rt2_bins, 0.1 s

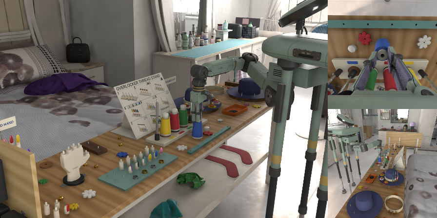R 552 223 114, 0 0 -100, -31 95 0, 27. Base. Camera -827 1459 786, 76 -56 -32, -59 -81 0

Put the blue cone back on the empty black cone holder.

0 130 127 142 128 128 128 207 128 128 128
